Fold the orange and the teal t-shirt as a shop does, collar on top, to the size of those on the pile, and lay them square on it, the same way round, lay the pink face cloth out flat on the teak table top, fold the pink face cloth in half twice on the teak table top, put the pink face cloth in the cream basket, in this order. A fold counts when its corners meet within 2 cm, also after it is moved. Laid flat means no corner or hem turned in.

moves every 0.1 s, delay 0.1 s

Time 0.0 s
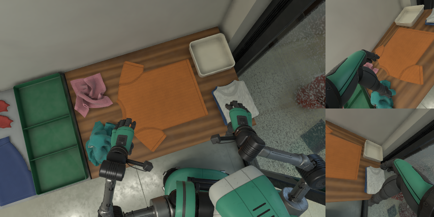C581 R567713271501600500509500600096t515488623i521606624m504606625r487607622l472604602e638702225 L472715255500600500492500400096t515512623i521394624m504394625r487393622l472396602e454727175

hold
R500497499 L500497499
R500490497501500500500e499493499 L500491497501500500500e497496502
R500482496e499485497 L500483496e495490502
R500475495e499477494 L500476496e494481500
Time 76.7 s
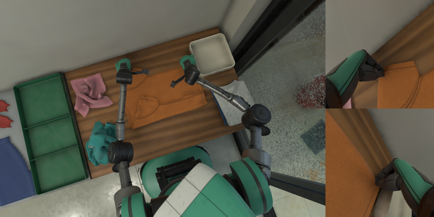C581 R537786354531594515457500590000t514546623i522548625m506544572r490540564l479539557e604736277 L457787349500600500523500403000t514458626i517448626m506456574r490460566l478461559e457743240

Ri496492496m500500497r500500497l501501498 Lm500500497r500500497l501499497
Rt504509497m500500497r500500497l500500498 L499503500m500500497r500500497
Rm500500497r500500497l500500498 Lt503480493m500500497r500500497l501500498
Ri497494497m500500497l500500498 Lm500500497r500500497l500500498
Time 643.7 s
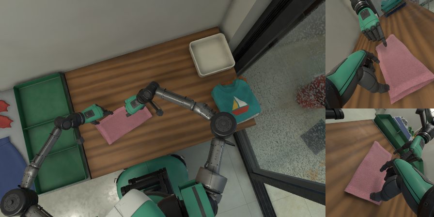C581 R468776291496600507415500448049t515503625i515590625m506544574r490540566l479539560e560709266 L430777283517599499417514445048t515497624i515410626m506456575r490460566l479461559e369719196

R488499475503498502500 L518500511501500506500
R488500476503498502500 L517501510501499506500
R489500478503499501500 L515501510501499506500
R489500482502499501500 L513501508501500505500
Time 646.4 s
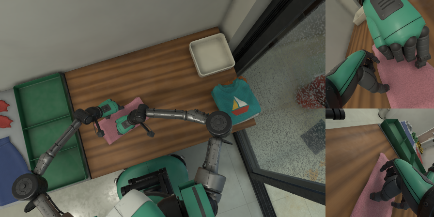C581 R457784272491599515417501444049t515503625i515590625m506544574r490540566l479539560e557709267 L441785291500600501417501444048t515497624i515410626m506456575r490460566l479461559e378718209

R500503500 L500503499
R500502500
R500501500
hold
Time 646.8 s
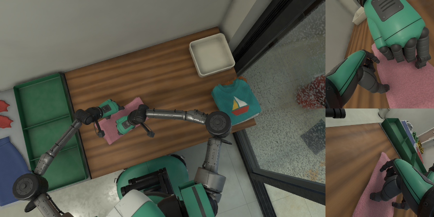C581 R457785272491599515417501444049t515503625i515590625m506544574r490540566l479539560e557710267 L441786291500600501417501444048t515497624i515410626m506456575r490460566l479461559e378718209

hold
R500500500499500501500
hold
R500501500499500501500i500500501
R500500500t500500499
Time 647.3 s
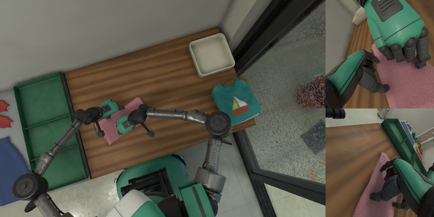C581 R457785272490599514417500444049t515503625i515590625m506544574r490540566l479539560e557711267 L441786291500600501417501444048t515497624i515410626m506456575r490460566l479461559e378718209

hold
R500500500t500501500
Rt500507501i500494500m500500499r500500499l500501499
Rt501513501i501488500m500500497r500500497l501500497 Lt501500500
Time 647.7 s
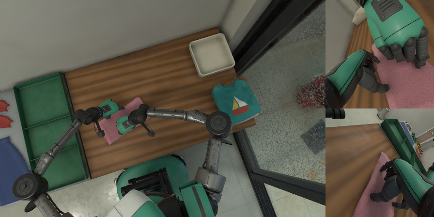C581 R457785272490599513417499444049t515503624i515590626m506544574r490540566l479539560e557711267 L441786291500600501417501444048t515497624i515410626m506456575r490460566l479461559e378718209

Rt501513500i501488500l501500497
Rm500500497r500500497l501500497 Lt501499500
Rt501514498i501487498m500500497r500500497l501500497 L499502499t500495500i500504500
R498501499t501514498i501486497m500500497 L498502499
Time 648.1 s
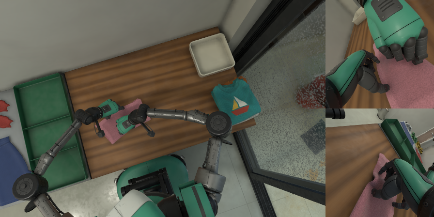C581 R457785272490599513417499444030t515516624i516578626m506544571r490540563l479539556e557711267 L441786291500600501417501444048t515496624i515410626m506456575r490460566l479461559e378718209

R497500498t501514498i501486497m500500497r500500497l500500498 L497501498t500495500i500505500
R497500498t500511498i500490498m500500497r500500497l500500498 L497501498t500495500i500505500
R497500498t500509499i500492499m500500497 L497501498t500495500i500505500
R497500498t500507499i500494499m500500497r499501498l500501498 L497501498t500495500i500505500
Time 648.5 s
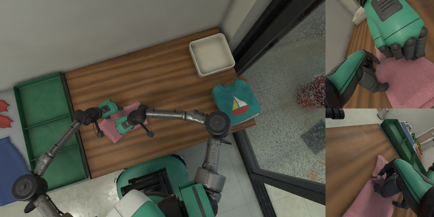C581 R456785271490599513417499444007t516531622i516563623m506544567r491540559l479539553e556711267 L440786290500600501417501444041t515492624i515415625m506456575r490460566l479461559e378718208

R497500498t501507499i501494499m500500497r499501498 L497501497i500505500
R497500498t501507499i501493499m500501498 L497501497t500496500i500505500
R497500498t501507499i501493499r500501499l500501499 L497501498t500496500i500505500
R497500498t501508498i501492498m500501499 L497501498t500496500i500505500e498498499
